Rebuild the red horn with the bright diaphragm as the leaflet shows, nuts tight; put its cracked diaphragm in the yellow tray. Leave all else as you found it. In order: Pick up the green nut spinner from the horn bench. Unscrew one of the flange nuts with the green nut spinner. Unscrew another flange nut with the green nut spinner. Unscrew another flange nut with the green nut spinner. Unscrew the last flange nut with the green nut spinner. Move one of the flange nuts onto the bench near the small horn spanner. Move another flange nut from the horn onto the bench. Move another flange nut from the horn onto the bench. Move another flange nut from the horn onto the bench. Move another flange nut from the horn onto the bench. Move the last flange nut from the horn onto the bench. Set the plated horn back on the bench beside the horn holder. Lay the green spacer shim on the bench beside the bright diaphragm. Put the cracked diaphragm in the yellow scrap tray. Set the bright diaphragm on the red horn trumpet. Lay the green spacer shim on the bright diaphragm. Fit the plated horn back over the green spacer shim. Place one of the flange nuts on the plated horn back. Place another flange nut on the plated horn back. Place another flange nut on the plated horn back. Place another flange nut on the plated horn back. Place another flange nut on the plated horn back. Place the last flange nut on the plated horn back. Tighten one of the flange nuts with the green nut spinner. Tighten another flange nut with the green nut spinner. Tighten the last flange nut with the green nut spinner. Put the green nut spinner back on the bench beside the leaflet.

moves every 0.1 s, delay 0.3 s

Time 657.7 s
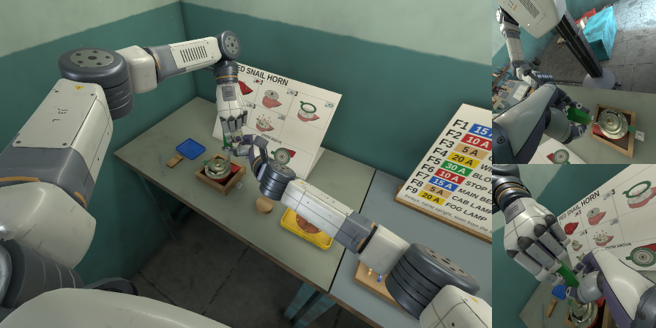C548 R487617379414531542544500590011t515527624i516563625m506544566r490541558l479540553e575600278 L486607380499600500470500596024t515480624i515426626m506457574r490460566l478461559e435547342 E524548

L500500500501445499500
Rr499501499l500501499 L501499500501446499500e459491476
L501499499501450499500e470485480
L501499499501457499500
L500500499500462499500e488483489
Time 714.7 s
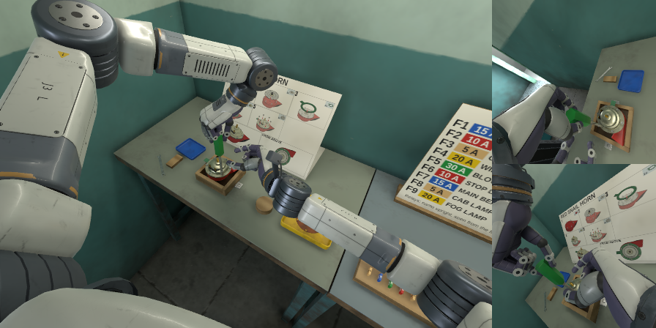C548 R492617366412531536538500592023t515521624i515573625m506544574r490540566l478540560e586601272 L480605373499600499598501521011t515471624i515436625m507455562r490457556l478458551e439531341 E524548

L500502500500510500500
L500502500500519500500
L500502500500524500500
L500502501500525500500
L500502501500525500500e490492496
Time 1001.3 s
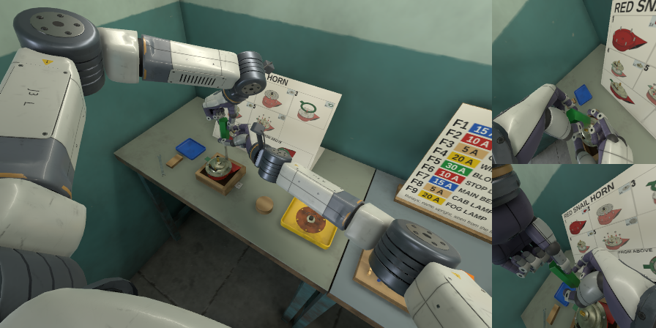C547 R484617390412531536537500593022t515521624i515573625m507543574r490540566l478539560e567592286 L483606391500600500571500430011t516472624i516437626m506456564r490459557l478459552e429534339 E524548

R501500500 L500501499500552500500
L500501500500549499500
L500501500499543499500e480504488
L499501500499537500500
L499501500499535500500
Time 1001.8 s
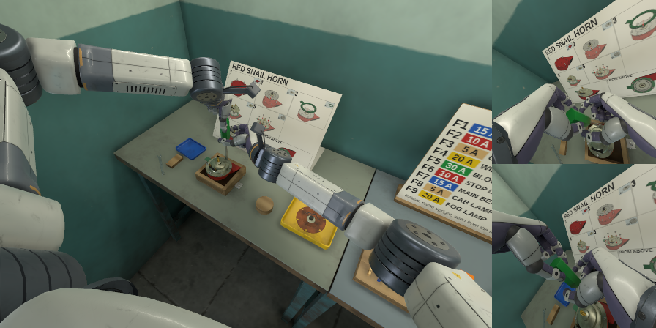C547 R484617390412531536537500593022t515521624i515573625m507543574r490540566l478539560e567592286 L484606390499600500482500402011t516472624i516437626m506455563r490457556l478458551e408535331 E524548

L499501501500535499500
L500500501500535499500e497523501
L500500500500535500500e501530504
L499501499500539500500e507530507
L499501499500545500500
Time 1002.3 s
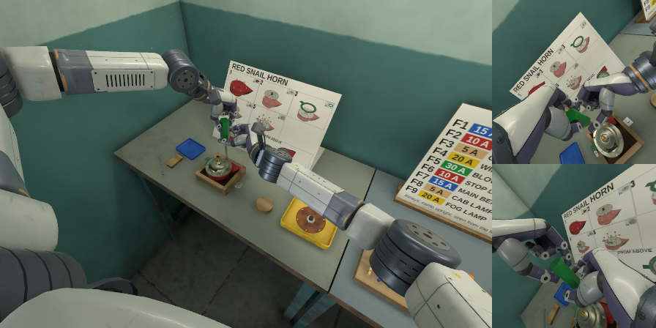C547 R484617390412531536538500593022t515521624i515573625m507543574r490540566l478539560e567592286 L484606390500600500423500436011t516472624i516437626m506455563r490457556l478458551e401538327 E524548

L499501499500551500500
R501500501 L499500500500555500500
L499501500500557500500
L499501500500558500500e559502523
L500500500500551501500
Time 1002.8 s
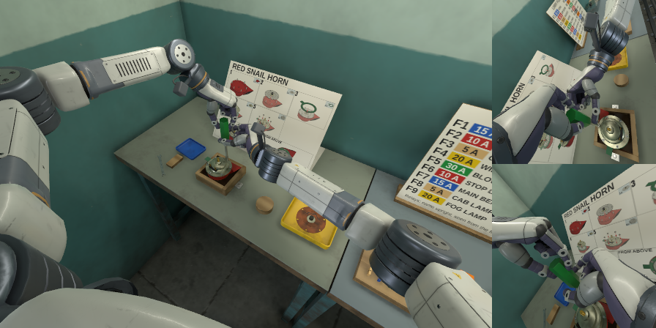C547 R484617390412531536538500593022t515521624i515573625m507543574r490540566l478539560e567592286 L484606390500600500400500504011t516472624i516437626m506455562r490457556l478458551e408551332 E524548

L500500500500530501500
L500500500500511501500
hold
hold
hold
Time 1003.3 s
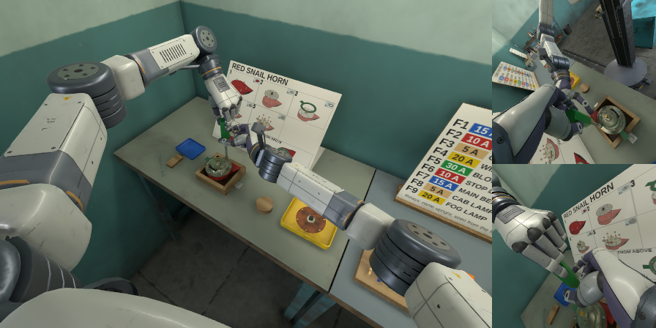C548 R484617390412531536538500593022t515521624i515573625m507543574r490540566l478539560e567592286 L483606389501600500437501578011t516472624i516437626m506455562r490457556l478458551e432553341 E524548

R501500500
Rt500504500i500497500 Lt501492498i501509498
Lt500498500i500502500
Rt500504500i500497500 Lt500502500i500499500
Rt500503500i500497500 Lt500504500i500497500
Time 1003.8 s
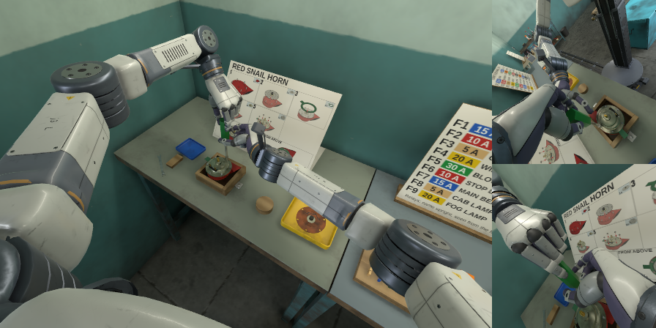C548 R484617390412531536537500593022t515521624i515573625m507543574r490540566l478539560e567592286 L483606389500600500439500579011t516472624i516437626m506455562r490457556l478458551e433553341 E524548

Rt500503500i500497500 Lt500506500i500492500m500500501r500500501l500501501
Rt499503500i499497500 Lt500508500i500490500m500501506r500500503l501502503
Rt499503500i499497500 Lt500504500i500493500r500501504l501502506
Rt500503500i500497500 Lm500500506r500502507l501501503
Rt500504500i500496500 Lt499499500m500500506r500501504l501502503
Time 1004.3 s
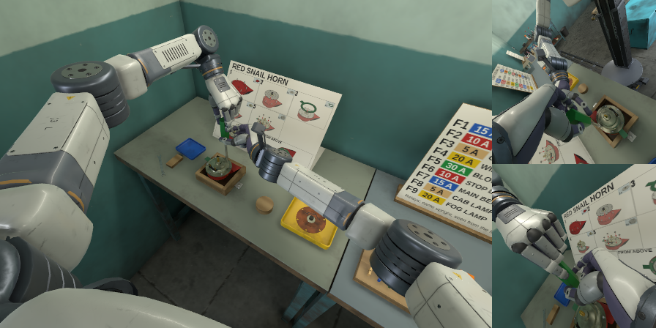C548 R484617390412531536538500593015t516526624i515569625m507543574r490540566l478539560e567592286 L483606389500600500439500579018t516477624i516432626m506455563r490457556l478458551e433553342 E524548

Rt500502500i501498500 Li499501499m500500505r500499503l501501503
Rt500507498i501493498m500500498r500500498l501500498 Lr500500502
Rt501511497i502488497m500500497r500500497 Lm500500502r500501503
Rt501512497m500500497l501500497 Ll500500502
Rt501512497i502488497m500500497r500500497 Ll500500501
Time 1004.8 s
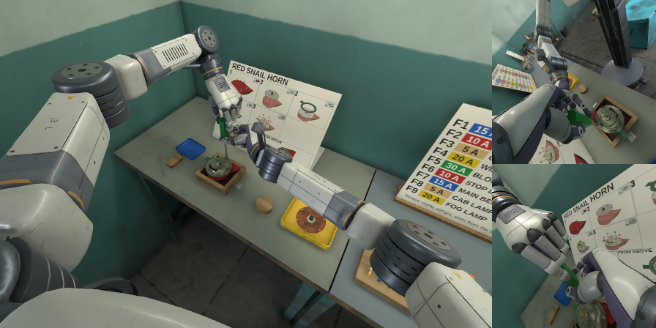C548 R484617390412531536538500593011t515528625i515567626m507543574r490540566l478539560e567592286 L483606389500600500439500579024t515480625i515426626m506456573r490459563l479461557e433553342 E524548

Rt501513497m500500497r500500497l501500497 L500500500500497500500
Rm500500497 L500500501500489500500
Rm500500497r500500497l500500498 L500500501500477500500
R499500500m500500497l500500498 L499500501500461500500e457497487
R499500501m500500497r499501497l500500498 L499500501500449500500
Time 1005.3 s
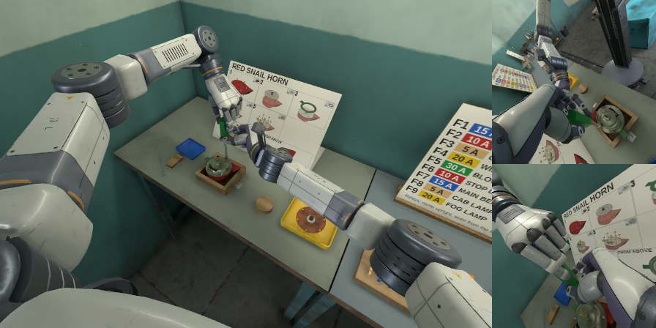C548 R484617390412531536538500593010t515530624i516566625m507543570r491540561l479539556e567592286 L483606389500600500438500578024t515480625i515426625m506457574r490460566l479461559e432553341 E524548

L499500501500443500500
Rm500501497l500501498 L500500500501445499500e453491477
R500500500 L501499500501450499500
Rr500501499 L501499500501455499500e475485484
L501500501500459499500
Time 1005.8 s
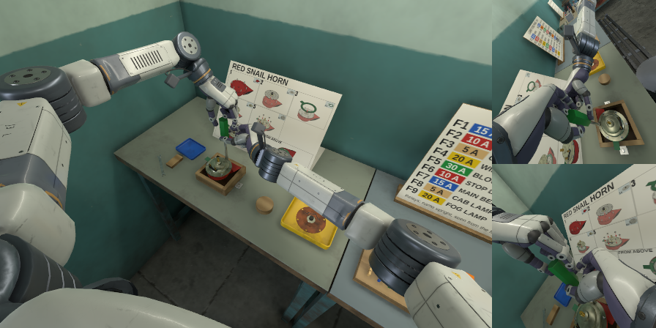C547 R484617390412531536537500593009t515530624i516566625m507543565r490541558l479539553e567592286 L483607390499600500402499520024t515480625i515426625m506457574r490460566l479461559e413552334 E524548

Rt501512496m500501499r500501499l500501499 L500500501500461499500
L500501501500462500500
L500500501500462500500e502485500
L500500501500461500500
L500499501501461500500
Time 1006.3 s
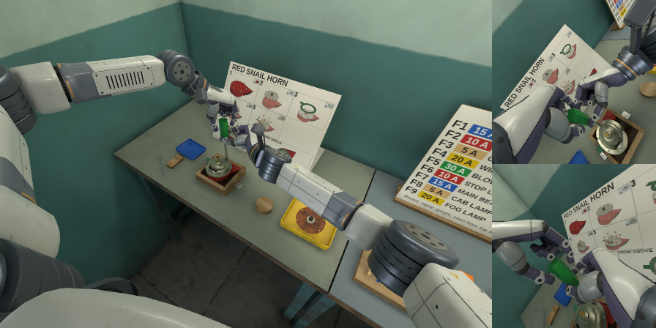C547 R484618390412531536537500593010t515530624i516566625m507545563r490542556l478541551e566592286 L483607391500600500417500444024t515480625i515426625m506457574r490460566l479461559e400546327 E524548

L501499501501457500500
L500500501500450500500e526494516
L500500501500444500500
L500499501500443500500
L501500500500443500500e548498521
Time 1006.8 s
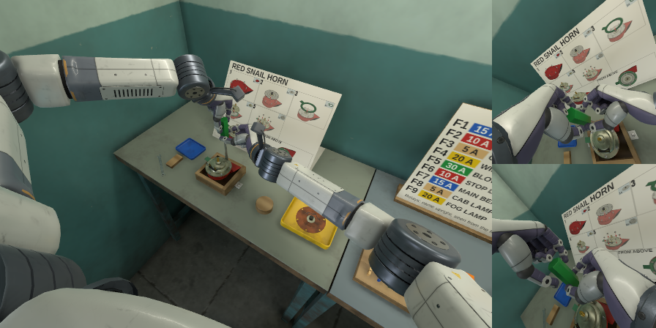C547 R484617390412531536538500593010t515530624i516566625m507545562r490542556l478541551e567592286 L483606391500600500473500404024t515480625i515426625m506457574r490460566l479461559e404541329 E524548

L500500500500442501500
L500500499499442501500
L500501499499442500500e549507513
L500502498499443500500e548498509
L500501499499443501500e548491505
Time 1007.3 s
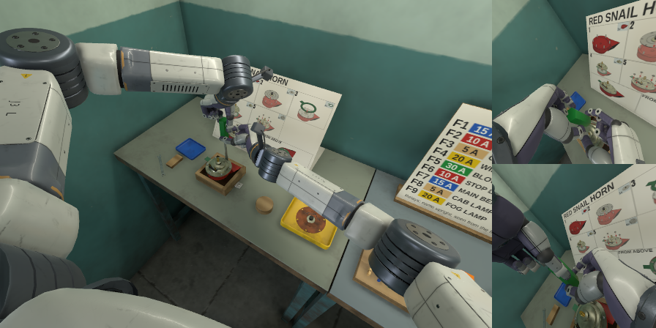C548 R484617390412531536538500593010t515530624i516566625m507545562r490542556l478541551e567592286 L483606391501600501566500425024t515480625i515426625m506457574r490460566l479461559e424540339 E524548

L500499499500455500500e537491503
L501498500500477500500
hold
L499500500
Rt502512497r500501500
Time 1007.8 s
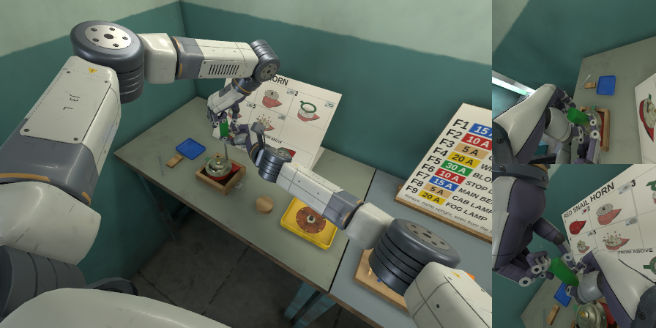C548 R484617390412531536538500593010t515530624i516566625m507545562r490542556l478541551e566592286 L483606391500600500599500512024t515480625i515426625m506457574r490460566l479461559e447538343 E524548

hold
hold
Rt501506499i500494499 Lt500495500i500504500
Rt499500500i500500501r500499500
Rt500498500i500502500 Lt500495500i500504500
Rt500496500i501504500 Lt500495500i500504500
